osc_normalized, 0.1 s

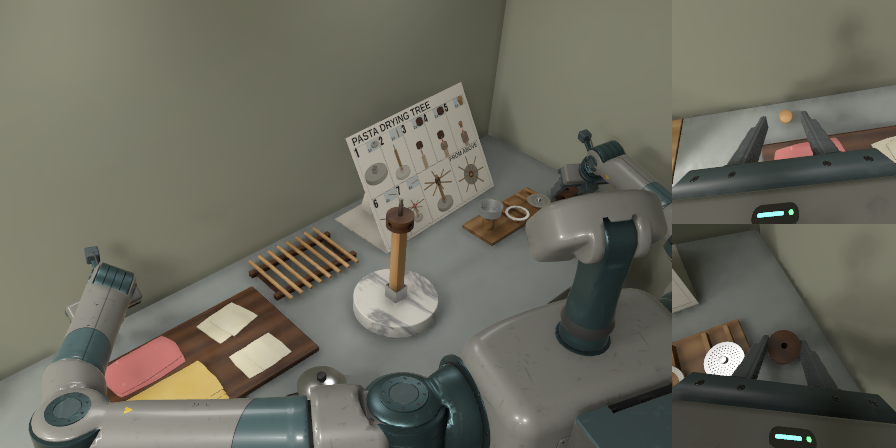R 838 -615 21, 59 -16 -79, -25 -97 1, 57. L 697 615 103, 57 19 -80, 31 -95 0, 62. Base. Camera -448 525 1156, 74 -27 -61, -35 -94 -1

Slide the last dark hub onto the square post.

[-0.002, -0.006, -0.006, 0.000, 0.000, 0.000, 0.27, 0.000, 0.000, 0.000, 0.000, 0.000, 0.000, 0.04, 0.000, 0.000, 0.000]
